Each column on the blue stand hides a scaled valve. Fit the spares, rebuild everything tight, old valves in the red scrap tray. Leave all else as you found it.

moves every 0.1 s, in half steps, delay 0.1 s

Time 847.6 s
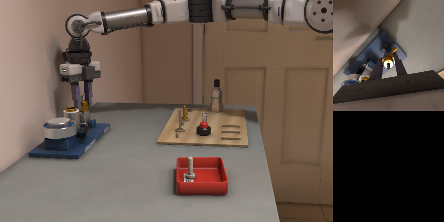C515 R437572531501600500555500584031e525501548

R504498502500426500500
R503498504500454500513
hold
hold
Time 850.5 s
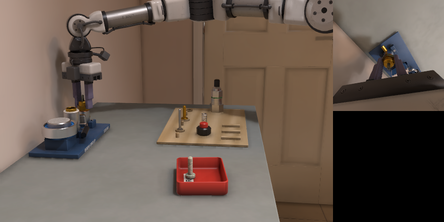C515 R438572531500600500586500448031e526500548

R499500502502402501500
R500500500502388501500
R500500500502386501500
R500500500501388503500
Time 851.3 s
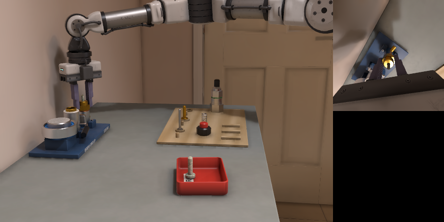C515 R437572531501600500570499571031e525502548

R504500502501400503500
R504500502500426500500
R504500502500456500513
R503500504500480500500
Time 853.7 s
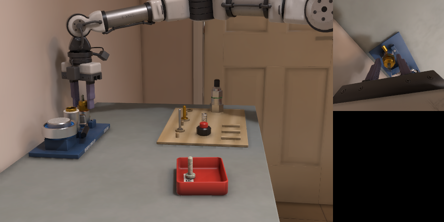C515 R438572531500600500586500449044e526499548

R500500500500500500460
R500500500500500500460
R500500500500498500460
R500500500
R500500500500500500466
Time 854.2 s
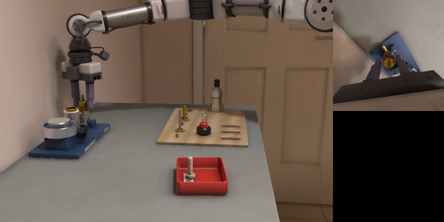C515 R438572531500600500586500449034e526499548

hold
R498500499500494500500
R498500499500456500500
R498500499500416500500
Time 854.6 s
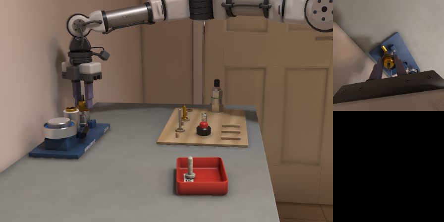C515 R438572531500600500586500450031e526499548

R498500499502392501500
R500500500502388501500
R500500500501388503500
R500500500501386503500
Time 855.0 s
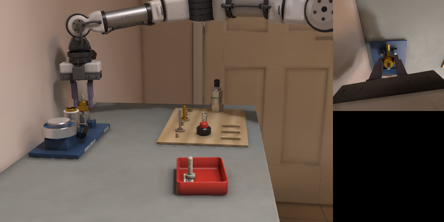C515 R437572531501600500599499512031e525500548

R500500500501386503500
R502500501501386503500
R502500501499388502500
R504500502500392500500
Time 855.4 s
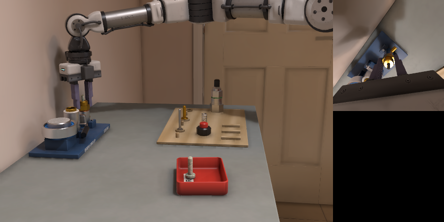C515 R437572531500600500563500578031e525501548

R504500502500412500500
R504500502500438500513
R504500502500468500500
hold
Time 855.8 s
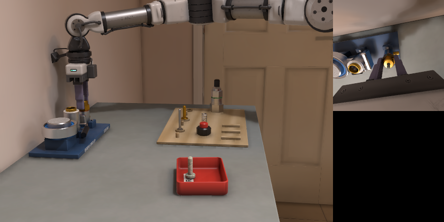C515 R437572530501600500507500600031e525502548

hold
hold
hold
R500500500500508500500
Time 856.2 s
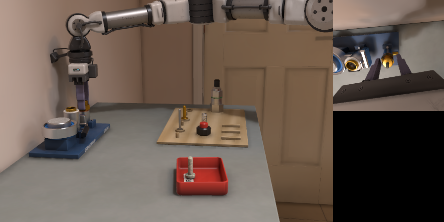C515 R438572531501600500502500600044e526502548

R500500500500546500500
R500500500500590500500
R500500500500616500500
R500500500500622500500
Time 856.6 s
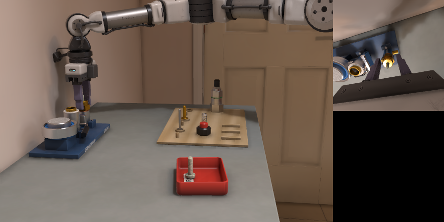C515 R438572531500600500531500595044e526502548

R500500500498622499500
R500500500498622499500
R500500500500622500500
R500500500500622500500
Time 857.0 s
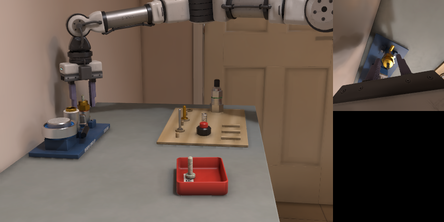C515 R438572531500600500586500551044e526501548

R500500500500622500500
R500500500498614499500
R500500500498576499500
hold
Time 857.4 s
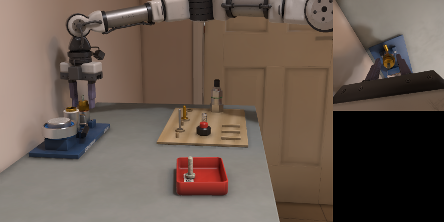C515 R438572531500600500592500461044e525500548

R500500500500506500500
R500500500500500500460
R500500500500500500460
R500500500500500500460
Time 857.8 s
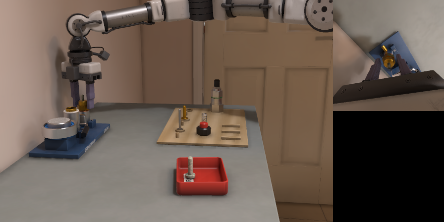C515 R437572531500600500586499448044e525500548

hold
R499500502502500501469
hold
R499500502502492501500
R499500502502456501500
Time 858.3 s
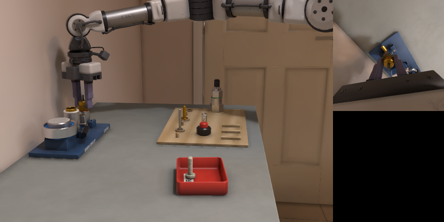C515 R438572531501600500586499448031e525500548

R499500502502416501500
R499500502501392503500
R500500500501388503500
R500500500501388503500
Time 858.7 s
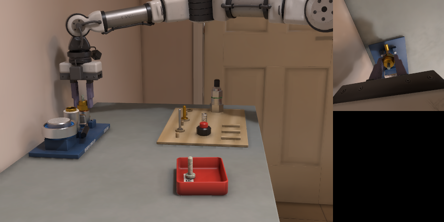C515 R438572531501600500599499483031e525500548

R500500500501388503500
R502500501501386503500
R502500501501386503500
R502498501501386503500
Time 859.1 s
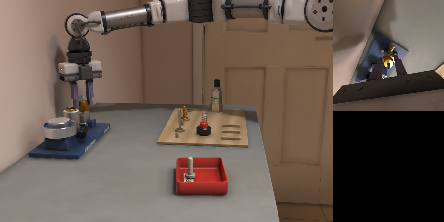C515 R437572531501600500577499564031e525501548

R502498501499392502500
R504500502499414502500
R503500504499440502513
R503500504500468500500
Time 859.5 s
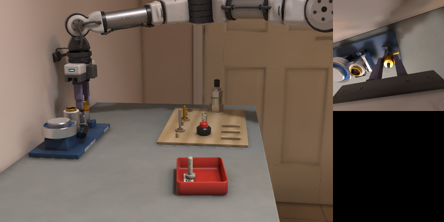C515 R437572530500600500516500599031e525502548

hold
hold
R501500498499508502500
R499500497499546502500
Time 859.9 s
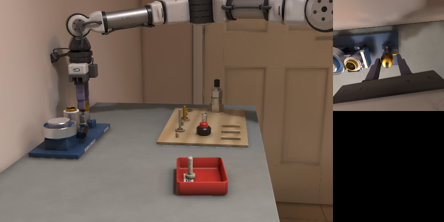C515 R438572531501600500502500600044e526502549

R500498500500590500500
R500500500498616499500
R500500500498622499500
R500500500498622499500
